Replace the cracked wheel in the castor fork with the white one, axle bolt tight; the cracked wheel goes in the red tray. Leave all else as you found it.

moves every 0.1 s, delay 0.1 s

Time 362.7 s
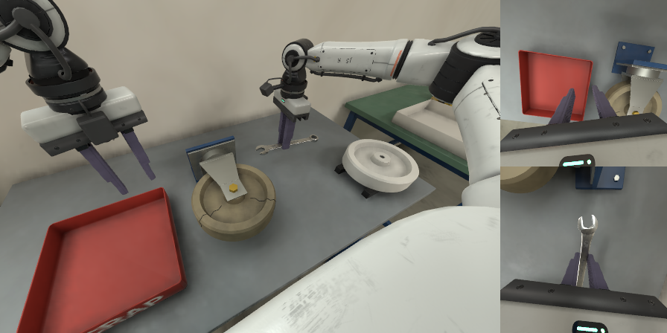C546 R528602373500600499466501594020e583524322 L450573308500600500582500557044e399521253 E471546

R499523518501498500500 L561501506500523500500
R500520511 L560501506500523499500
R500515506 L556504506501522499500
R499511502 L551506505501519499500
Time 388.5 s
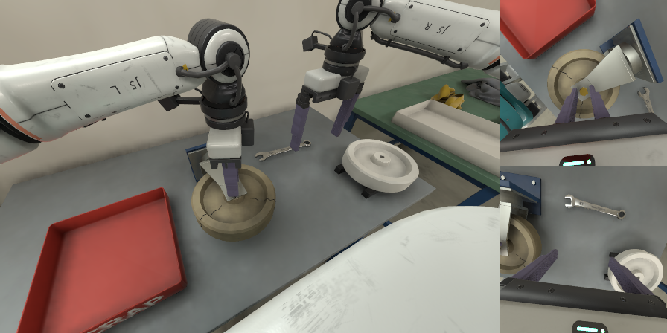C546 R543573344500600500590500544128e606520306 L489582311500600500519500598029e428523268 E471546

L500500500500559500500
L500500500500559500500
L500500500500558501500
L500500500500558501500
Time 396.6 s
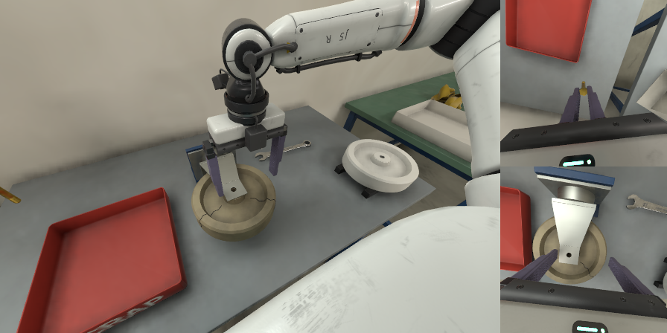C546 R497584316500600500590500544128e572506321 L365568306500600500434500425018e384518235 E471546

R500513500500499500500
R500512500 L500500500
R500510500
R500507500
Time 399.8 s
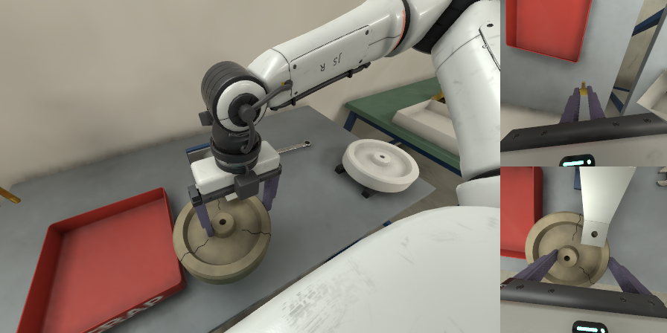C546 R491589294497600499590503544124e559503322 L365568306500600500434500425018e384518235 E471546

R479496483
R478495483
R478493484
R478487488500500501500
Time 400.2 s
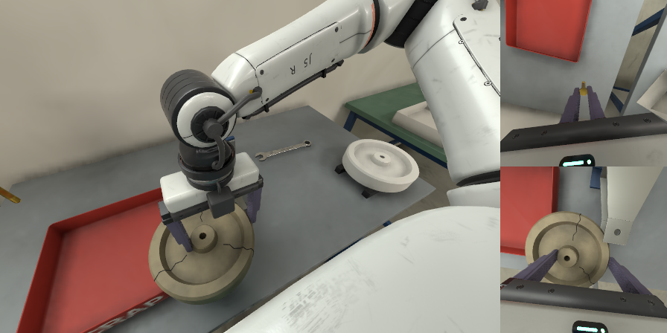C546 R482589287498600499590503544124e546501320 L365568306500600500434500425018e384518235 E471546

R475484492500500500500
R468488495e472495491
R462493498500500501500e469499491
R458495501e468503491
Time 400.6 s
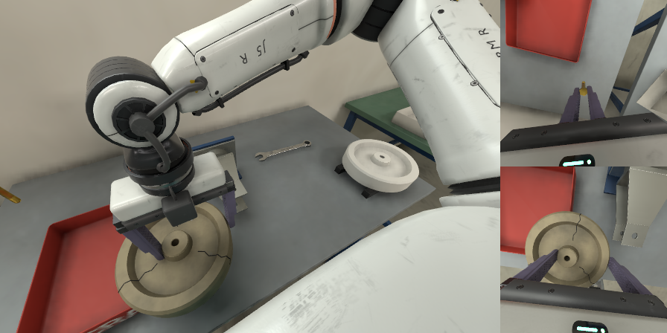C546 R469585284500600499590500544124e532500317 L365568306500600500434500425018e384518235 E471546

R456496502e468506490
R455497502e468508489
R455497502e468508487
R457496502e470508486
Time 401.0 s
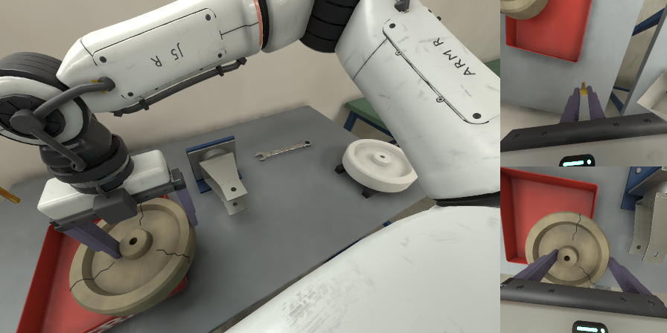C546 R450584285500600500590500544124e516503311 L365568306500600500434500425018e384518235 E471546

R460496503e472510486
R466497502e477509487
R474497502e483506489
R483497501e490504493
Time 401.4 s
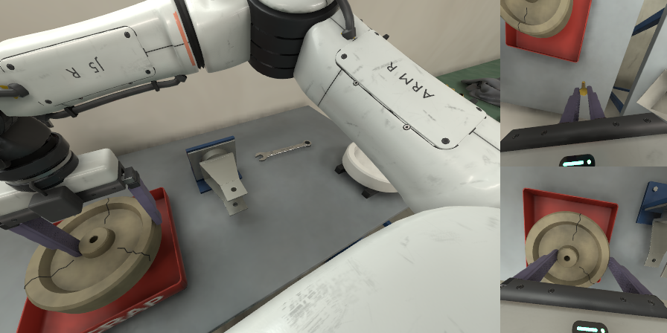C546 R434584285500600500590500544124e505507304 L365568306500600500434500425018e385518235 E471546

R490496501e495503497
R495496501e499499499
hold
hold
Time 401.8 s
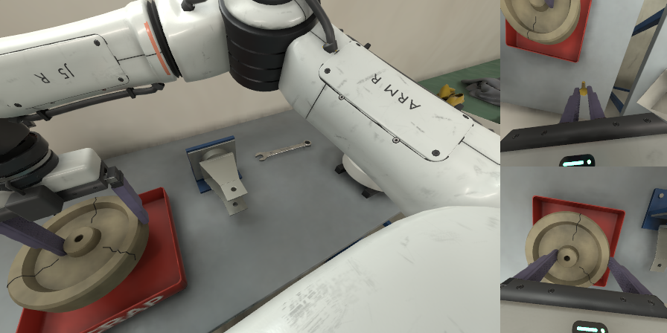C546 R430585286499600500590501544124e503508303 L365568306500600500434500425018e385518235 E471546

R501496500499500502500
R500496500
R500497500
R500500499
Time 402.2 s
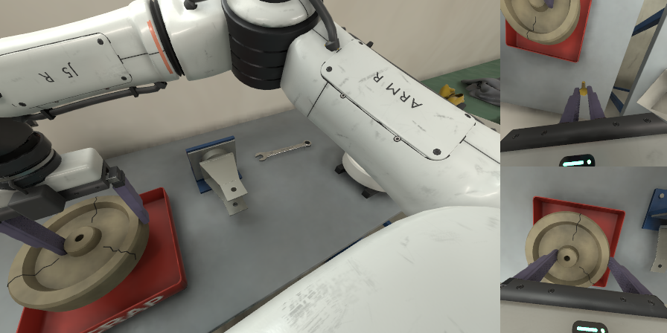C546 R430584286499600499590501544124e503508303 L365568306500600500434500425018e384518235 E471546

R501504500
R501511500
R501517500
R500520499
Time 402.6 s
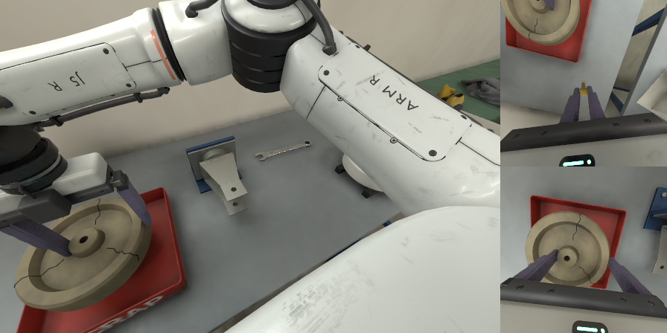C546 R430591286499600500590501544124e503511304 L365568306500600500434500425018e384518235 E471546

R500520500
R500517499
R500512500
R500506499
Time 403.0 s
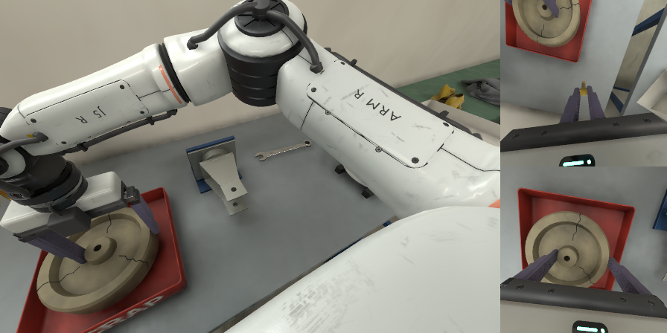C546 R430599286499600500590501544124e502515305 L365568306500600500434500425018e384518235 E471546

R500504499500501499515
hold
hold
R500500500
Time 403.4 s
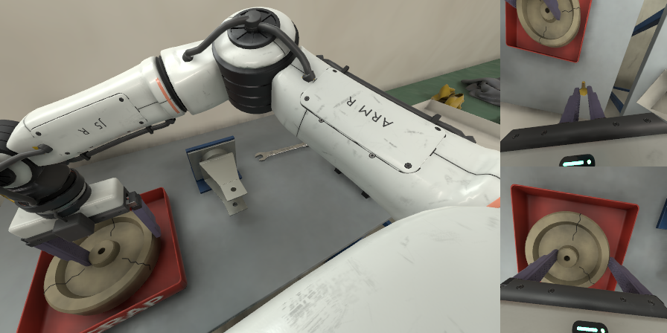C546 R430601286500600500590500544124e501516304 L365568306500600500434500425018e384518235 E471546

hold
hold
hold
R500498500
R500494500
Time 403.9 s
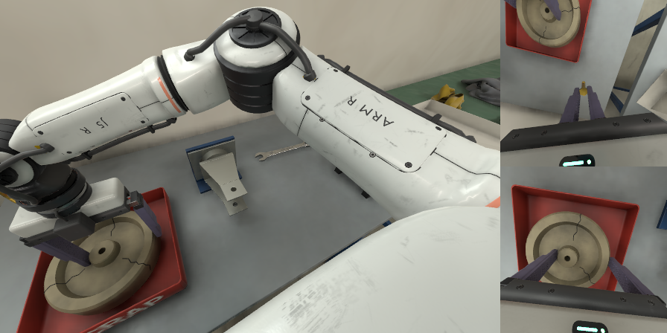C546 R430601286500600500590500544128e501516305 L365568306500600500434500425018e384518235 E471546

R500488500
R503483501
R512477504
R523472509
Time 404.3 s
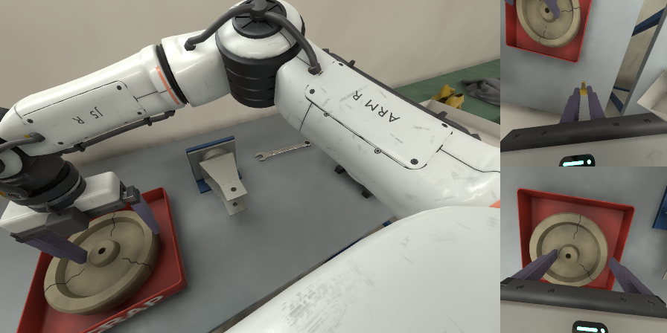C546 R432593287500600500590500544128e504512306 L365568306500600500434500425018e384518235 E471546

R536469514
R546469517
R551472518
R553476519
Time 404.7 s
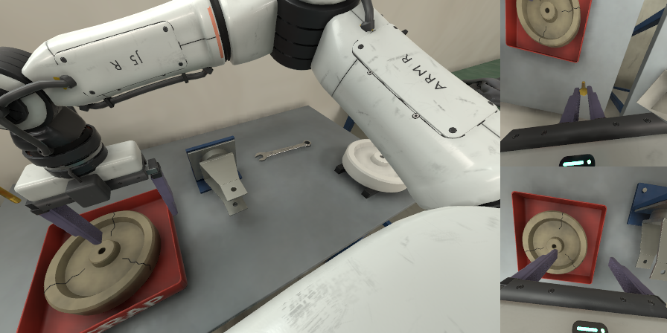C546 R448581293499600500590501544128e523502314 L365568306500600500434500425018e384518235 E471546

R555481520
R556486520
R558492521e559497508
R559496521
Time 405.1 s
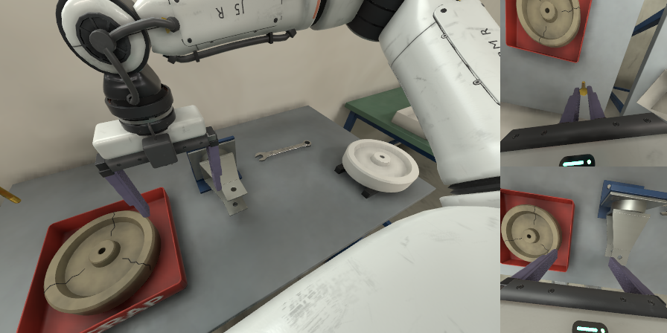C546 R472574301499600500590501544128e549499320 L365568306500600500434500425018e384518235 E471546

R559499521
R559500522
R559501522
R560502522e560518488
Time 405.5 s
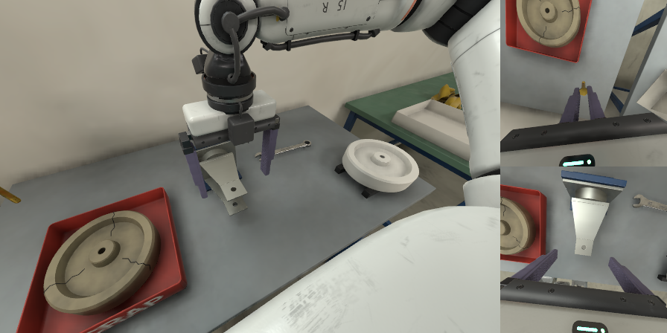C546 R501573312499600500590501544128e577505319 L365568306500600500434500425018e384518235 E471546

R560503522e558521483
R559505522e554525480
R559507522
R559508522
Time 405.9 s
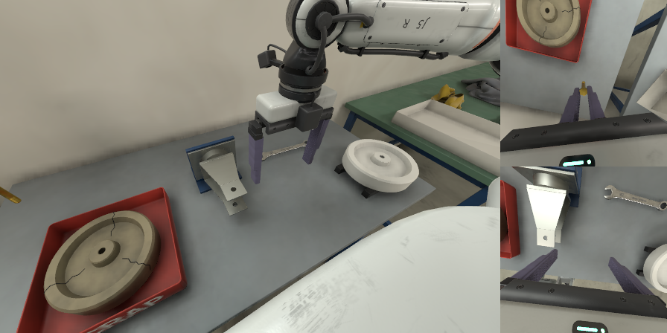C546 R524575320498600499590502544128e601516310 L365568306500600500434500425018e384518235 E471546

R559510522
R559511522
R560512522
R560512522
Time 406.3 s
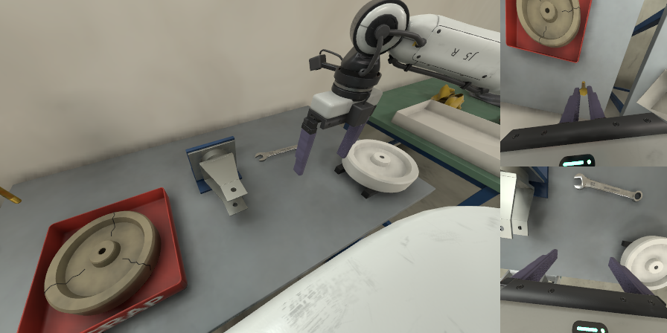C546 R549579330498600499590502544128e617531296 L365568306500600500434500425018e384518235 E471546

R559511522
R558511521
R557512520e510521478
R553511519
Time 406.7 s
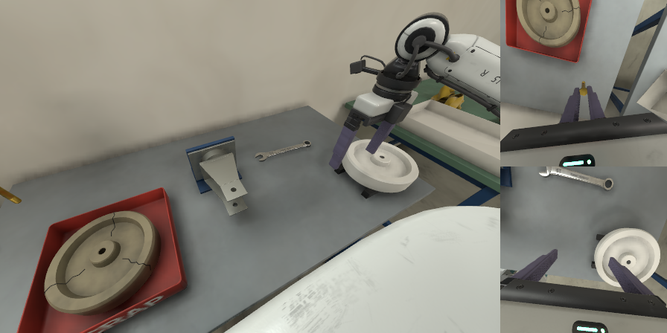C546 R574584338499600499590501544128e624541285 L365568306500600500434500425018e384518235 E471546

R543510516
R534508513
R524506509
R514504505501500499500
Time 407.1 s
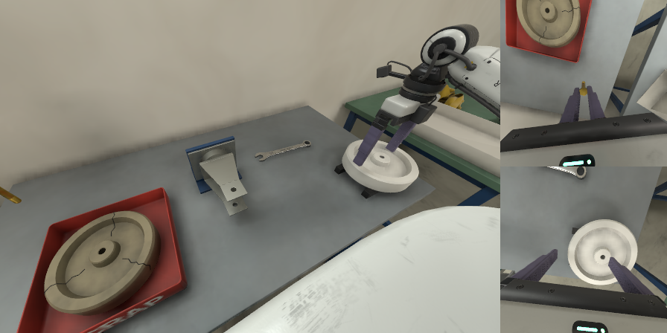C546 R593588345499600499590501544128e625544282 L365568306500600500434500425018e384518235 E471546

R506502503
hold
R501500500
hold
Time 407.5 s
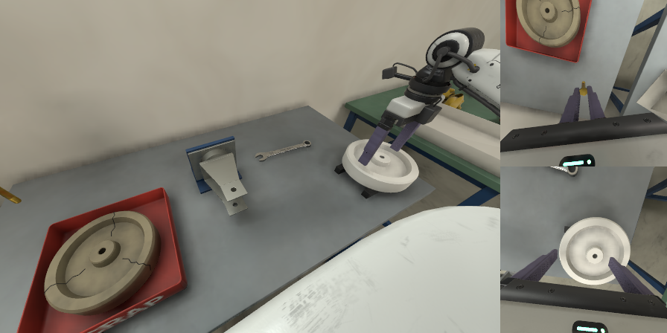C546 R594588346500600500590500544128e625544281 L365568306500600500434500425018e384518235 E471546

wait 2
R498501500
R497503500
R496507500
R496510499
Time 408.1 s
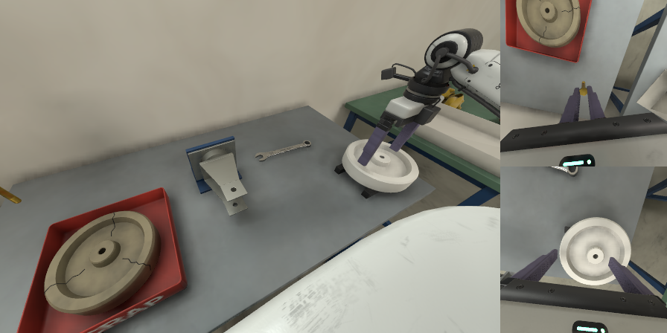C546 R593590346500600500590500544128e625544281 L365568306500600500434500425018e384518235 E471546

R498513499
R499514500
R500512500
R500510500
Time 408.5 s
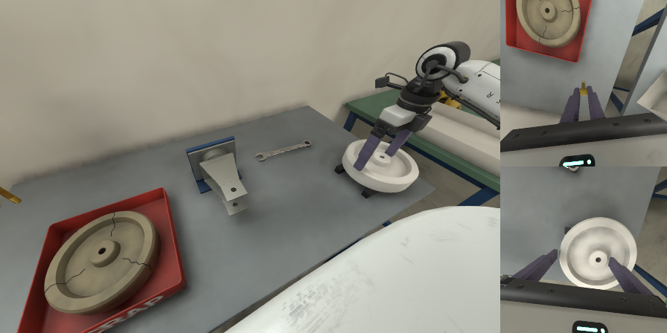C546 R592596345500600500590500544128e626544280 L365568306500600500434500425018e384518235 E471546

R500507500
R500504500
hold
hold
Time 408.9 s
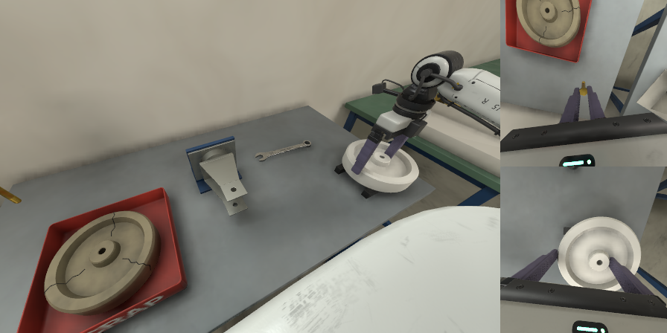C546 R592598345500600500590500544128e626545280 L365568306500600500434500425018e384518235 E471546

R500501500500500500460
R500501500500500500460
R500500500500500501460
R500501500499500501460e499505501
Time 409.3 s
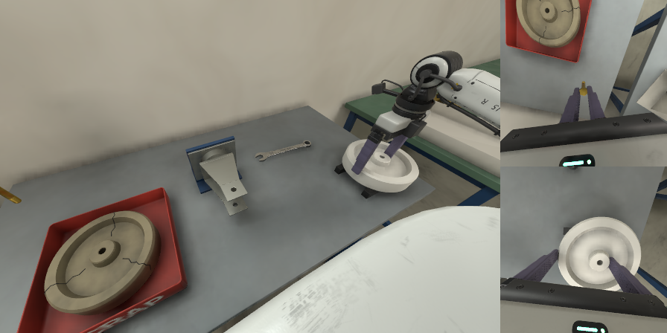C546 R593598345500600500590500544124e626545280 L365568306500600500434500425018e384518235 E472546

R500500500499500501490e499503502
R500500500500500501490
R500500500500500501490
hold
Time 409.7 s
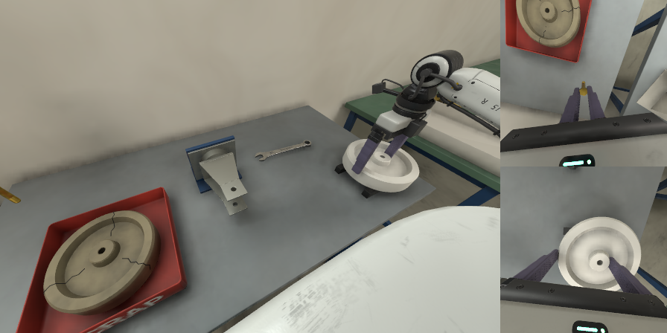C546 R592597345500600500590499544124e626545280 L365568306500600500434500425018e384518235 E471546

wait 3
R500499500
R500496500
R499492500
R497488498500500500500
R489485495
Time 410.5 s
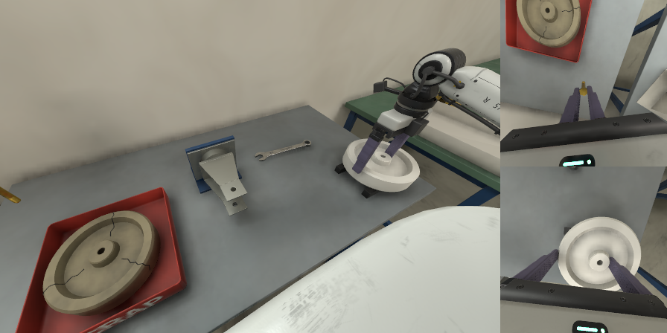C546 R592596345499600499590502543124e625545280 L365568306500600500434500425018e384518235 E471546

R480485491
R471486486
R465489483
R461493481
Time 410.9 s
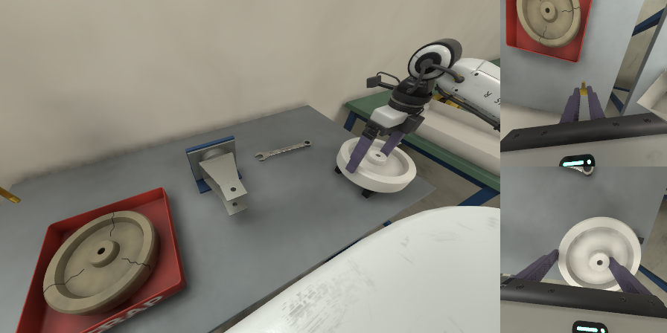C546 R580591339500600500590501543124e625543282 L365568306500600500434500425018e384518235 E471546

R460495479
R460495479
R460495480501499499500
R459495479
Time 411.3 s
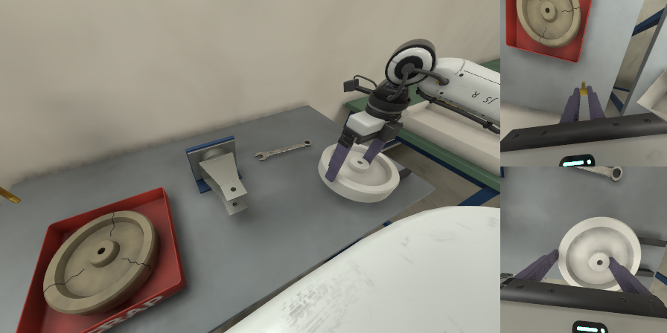C546 R562591330500600500590500544124e622538288 L365568306500600500434500425018e384518235 E471546

R459495480
R460495479
R460495479e479476526
R460495480e476472527
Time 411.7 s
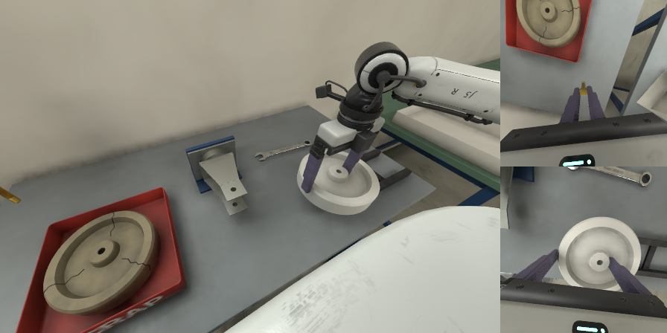C546 R544590321500600500590500544124e615530298 L365568306500600500434500425018e384518235 E471546

R460494481e471472528
R462495481e468474527
R464495482e468475524
R470495485500499500500e470480519
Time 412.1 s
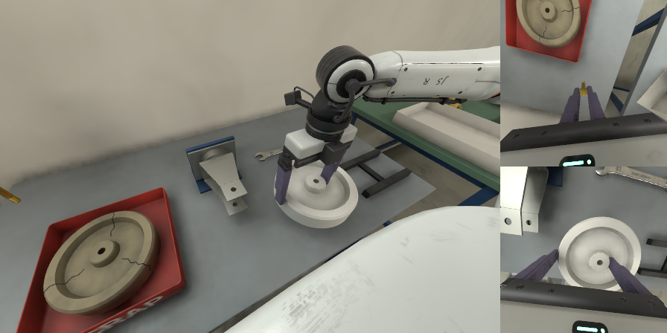C546 R526589312500600500590500544124e602520310 L365568306500600500434500425018e384518235 E471546

R477495489e475486514
R485496493e481489509
R491496496e487492505
R496496499e491496503
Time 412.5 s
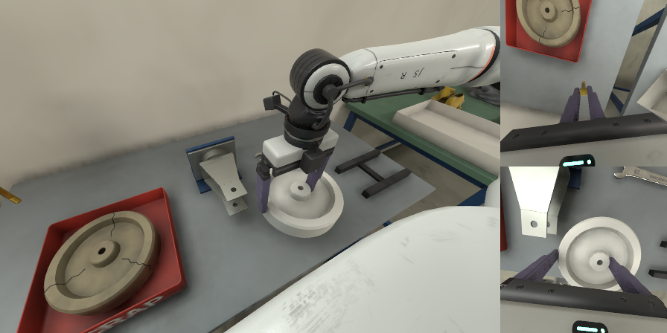C546 R520589309499600499590501545124e595516314 L365568306500600500434500425018e384518235 E471546

Re497497501
R500497500501500498500
hold
hold
